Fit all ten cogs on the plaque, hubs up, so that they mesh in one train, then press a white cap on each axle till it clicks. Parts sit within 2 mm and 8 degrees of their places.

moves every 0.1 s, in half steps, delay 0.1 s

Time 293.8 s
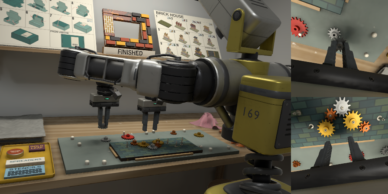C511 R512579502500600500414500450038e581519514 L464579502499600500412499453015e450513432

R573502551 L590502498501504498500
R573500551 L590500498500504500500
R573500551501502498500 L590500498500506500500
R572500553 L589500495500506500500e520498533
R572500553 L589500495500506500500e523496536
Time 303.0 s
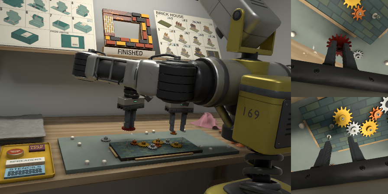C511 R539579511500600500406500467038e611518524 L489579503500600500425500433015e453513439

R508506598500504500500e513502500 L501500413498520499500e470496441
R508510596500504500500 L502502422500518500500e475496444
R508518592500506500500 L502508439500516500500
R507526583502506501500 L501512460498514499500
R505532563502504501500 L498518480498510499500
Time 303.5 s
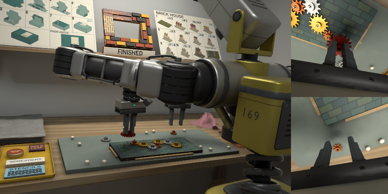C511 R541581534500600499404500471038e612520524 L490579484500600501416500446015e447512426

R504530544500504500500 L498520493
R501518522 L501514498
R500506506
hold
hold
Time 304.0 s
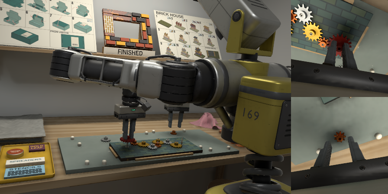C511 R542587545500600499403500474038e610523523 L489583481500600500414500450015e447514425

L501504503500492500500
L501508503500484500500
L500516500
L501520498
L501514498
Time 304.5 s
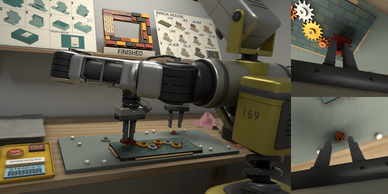C511 R542587545500600500403500474038e610523523 L490586482500600500417500444015e447515425

hold
hold
R500516500500500500486 L500508500
R500532500 L500516500
R500534500 L500516500
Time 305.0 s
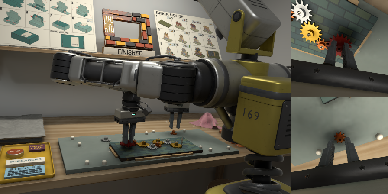C511 R542589545500600500403500474024e610523523 L490588482500600500417500444015e447516426

R498524499 L500510500
R500514500 L500506500
hold
R500500500
R500500500500500500476 L500500500500498500510
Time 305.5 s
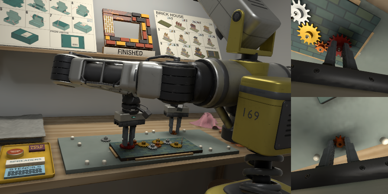C511 R542594545500600500403500474024e610526523 L490590482500600500417500444015e447517426

L500500500500498500509
R500500500
hold
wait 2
R500480500 L500472500
R499460496 L497446501500502500514
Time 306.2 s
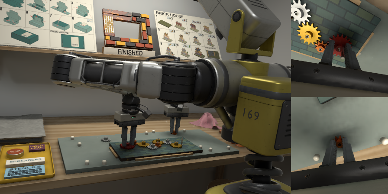C511 R542594545500600499403500474015e610526523 L490589482500600500418500443024e447517426

R502446477500496500500 L490446509
R504446453500490500500 L481462519500504500500
R505454427500488500500 L468480531
R506466406500486500500 L459494538500504500500e503492510
R505482396501486498500 L456500542500504500500
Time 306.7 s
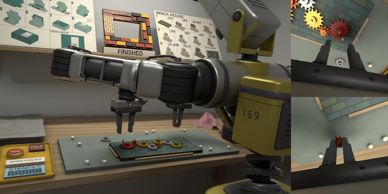C511 R543580532499600500406500467015e614520524 L484579487500600500416500445038e447513425

R506496394498486499500 L453502543500504500500
R507504396498486499500 L452506545500506500500
R506502406498486499500 L454510545
R505506427498488499500 L457518542501504503500
R503510450498490499500 L459526538501504503500
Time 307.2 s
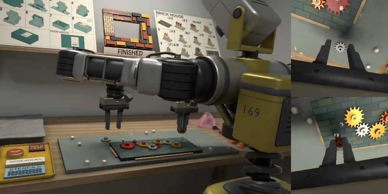C511 R544579505500600500411500455015e614518524 L472581499500600500414500449038e449514430

R500516475 L468530529500504500500
R499520491500498500500 L479528518500504500500
R500514500 L490518509
hold
hold
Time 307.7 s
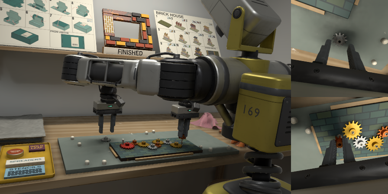C511 R545583501500600500412500452015e613521523 L465587504500600500413500452038e451518435

hold
R500504500
R500508500
R501516498
R501520498
R500512500
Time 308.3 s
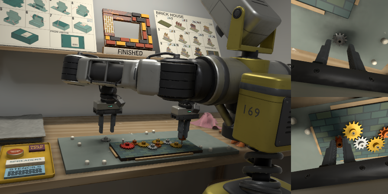C511 R545585500500600500412500452015e613522523 L465587504500600500413500452038e451518435

R499506502
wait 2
R499504502
R499502504
hold
R497502503
R497502501
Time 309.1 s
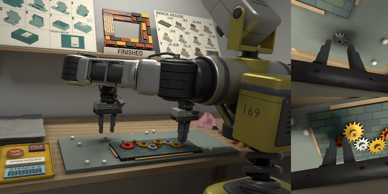C511 R545586501500600500412500452015e613522523 L465587504500600500413500451038e451518435

hold
hold
hold
R500508500 L500518500500500500486
R500516500 L499536502
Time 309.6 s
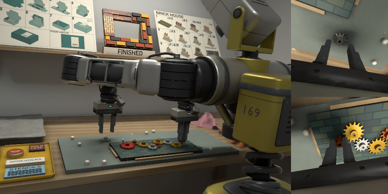C511 R545587501500600500412500452015e612522523 L465587504500600500413500451038e451517435

R500516500 L498538499
R500512500 L500526500
L500512500
hold
hold
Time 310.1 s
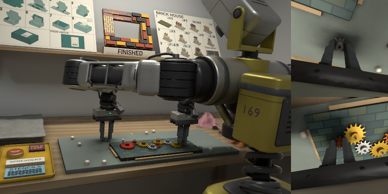C511 R545590501500600500412500452015e612524523 L465594504500600500413500451024e452521436

R500500500500500500510 L500500500500500500476
R500500500500500500509
hold
hold
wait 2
R500472500 L500480500
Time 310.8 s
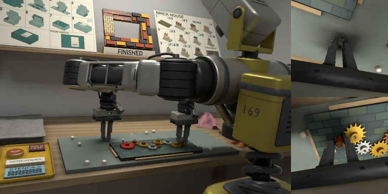C511 R545590501500600500412500452024e612524523 L465594504500600500413500451015e452521436

R502448501500500500514 L504460499
R516448503 L523448502500502500500
R532462505500502500500 L548448502500504500500
R549480507 L577452504500504500500e510474520
R562494509500504500500 L598462505500504500500e516476531
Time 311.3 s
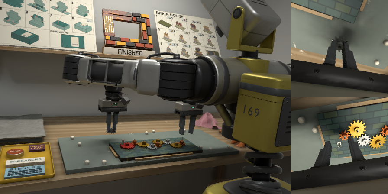C511 R549579502500600500412500453038e617519524 L473583505500600500412500453015e452517436

R571500510 L606480506500504500500
R573500511500502500500 L608496507500504500500
R573500511500504500500 L611502505498504499500
R573502511 L611500505499504497500
R571502510499502497500 L610500507501504498500e547498553
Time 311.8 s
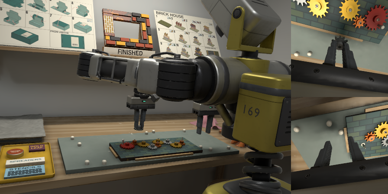C511 R569579504499600500410500455038e637518521 L502579506499600499410499456015e459515447

R571500510499504497500 L608500507500506500500e553496553
R572502513500504500500 L609500505e562498554
R572510513 L611500505500504500500
R569520510500502500500 L604500505501504498500
R563528508501504498500 L595502506501504498500
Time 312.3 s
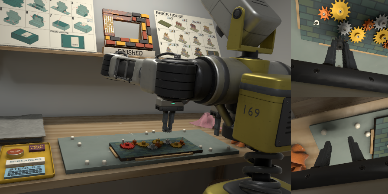C511 R588581508499600500409499458038e658517511 L532579508499600499408499460015e475515462

R549530507 L573506505502504501500
R532528505500502500500 L548510502502504501500
R516516503 L523516502
L506520500
L500514500
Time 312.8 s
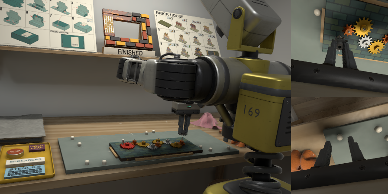C511 R598587509500600500409500460038e669519503 L546583509499600500407500463015e487518469

hold
R500500500
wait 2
L500504500
L502510501
L502516501
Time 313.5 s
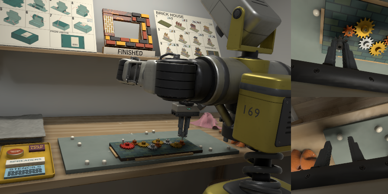C511 R598587509500600500409500460038e669519503 L546584509499600500407500463015e487518469

L500518500
L500512500
L500504500
hold
hold
R500522500500500500486 L500508500
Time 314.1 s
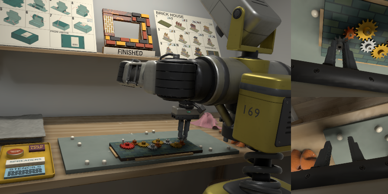C511 R598587509500600500409500460038e669519503 L546587509499600500407500463015e488520469

R500542500 L500516500
R500542500 L500516500e502500501
R500528500 L500512500
R498512499
R500504500
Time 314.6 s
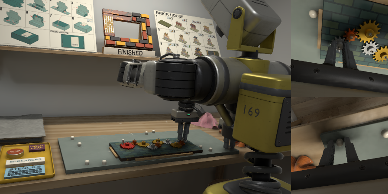C511 R598595509500600500409500460024e667521504 L546590509499600500407500463015e488521469

hold
R500500500500500500476 L500500500500500500510
L500500500500500500509
hold
hold
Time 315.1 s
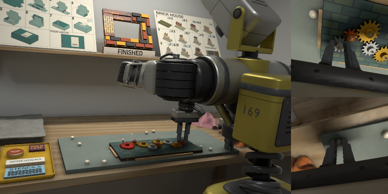C511 R598595509500600500409500459014e667521504 L547590509500600500407500463024e488521469

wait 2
R500480500 L500474500
R497460501 L496448499500500500514
R480448495e487482512 L483446488
R459446490e466482530 L465462473
R435450485 L445480457
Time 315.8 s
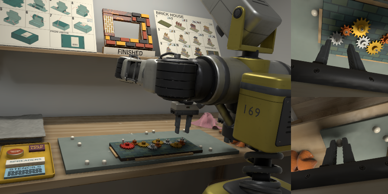C511 R595586508500600500409500460014e667519505 L544581507499600501407500463038e486517468

R418458479 L431494448498498499500
R408476478 L425498443
R406492479 L424500439e425492442
R406500477 L422500438e427490432
R408502478 L422500438e434494428
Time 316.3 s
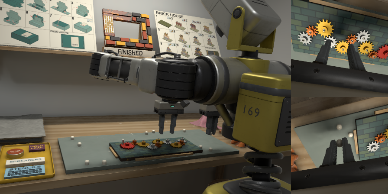C511 R572579503500600500409500460014e644518519 L525579492500600500407500462038e467514455

R408502478 L422502438500498500500e437498420
R406500477 L423500441e442496413
R406498477 L423500441e449496410
R406500477 L421500440e454496401
R406500477 L422500438
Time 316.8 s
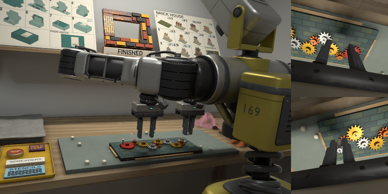C511 R546579497500600500409500460014e616519524 L504579475500600501408501461038e450513432

R408500478 L424500439497498501500
R412498479 L423504441
R420502480 L423510441
R438510484 L425520442
R459518490 L432528446500498500500
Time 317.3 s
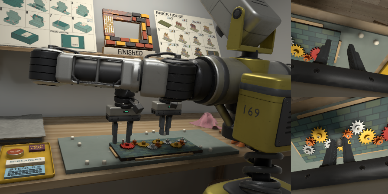C511 R523579491500600500409500460014e591520519 L482580459500600500408500460038e443514403

R480522497 L449530459
R494522500 L465526473
R502514501 L483516488
hold
hold
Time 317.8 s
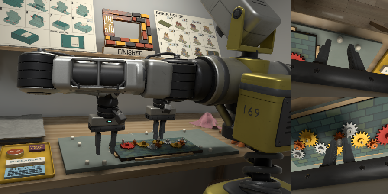C511 R519584490500600500409500459014e586523516 L472587451500600500408500460038e444516386

R500500500 L500500500
hold
R500504500
R500506500
R498510499
R498514499
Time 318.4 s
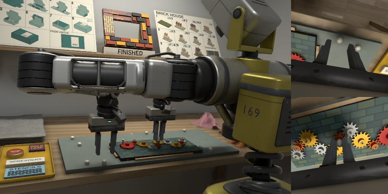C511 R519585490500600500409500459014e586523516 L472587451500600500408500460038e444516386

R500510500
hold
hold
R500500500500500500510 L499522502500500500486
R500500500500500500508 L499544502
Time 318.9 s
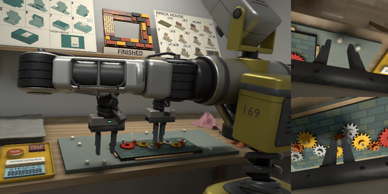C511 R519587490500600500409500459016e586524516 L472587451500600500408500460038e444516386

L498542499
L500526500
L500512500
hold
L500500500
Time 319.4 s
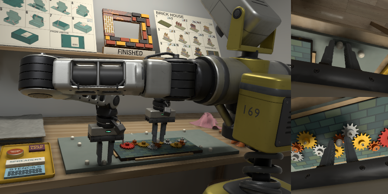C511 R519587490500600500409500459022e586524516 L472595451500600500408500460024e444518388

L500500500500500500476
hold
hold
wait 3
R500472500 L500480500
R499450504500500500516 L504460501
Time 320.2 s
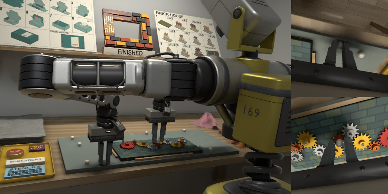C511 R519586490500600500409500459022e586524516 L472595451500600500408500460014e444518388

R496460518 L517448512500496500500e497484514
R493484538 L534446529500494500500e494484540
R487498561 L554450545500494500500e493486574
R483500577 L572460555500492500500e496486596
R481500584 L578476562500492500500e503488611
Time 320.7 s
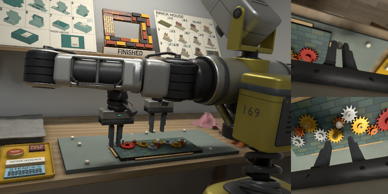C511 R516579500500600500409500459038e586520517 L481581458500600500410500456014e443514396

R481502589 L579492564500492500500e514494617
R481506589 L579500564500490500500e524498617
R480508586 L579500564501490498500
R481518583 L576500561501492498500
R483528577 L570502555501492498500
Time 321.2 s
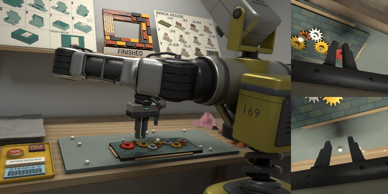C511 R511580524500600499409500459038e583520515 L503579476500600500414499448014e448513427

R487532559 L555510543500492500500
R490530539 L536518530502494501500
R495518520 L516524514
L505522504
L500512500
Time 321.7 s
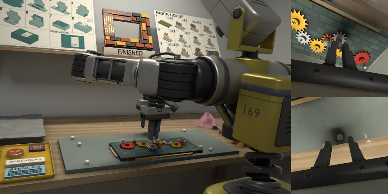C511 R509587536500600500409500459038e576524511 L513583484499600500417499444014e456516443

hold
hold
hold
L500504500
L500508500
L500512500
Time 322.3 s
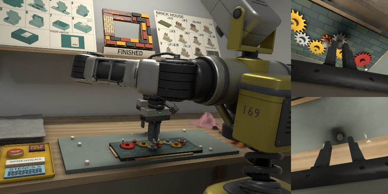C511 R509587535500600500409500459038e576524511 L513585484500600500417500444014e456517443

L500514500
hold
hold
hold
R498522499500500500486 L500500500500500500510
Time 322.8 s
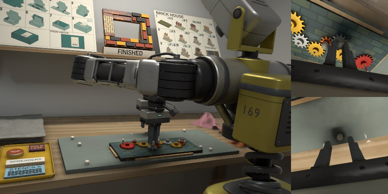C511 R509587535500600500409500459038e576524511 L513587484500600500417500444014e456518443

R498542499 L500500500500500500508
R500540500
R501526503
R499512502
hold
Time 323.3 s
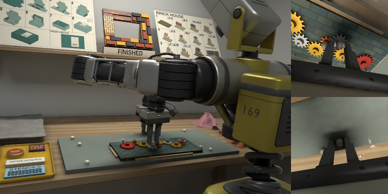C511 R509595536500600500409500459024e575527509 L514587484500600500417500444024e456518443

hold
R501500498500500500476
hold
hold
hold
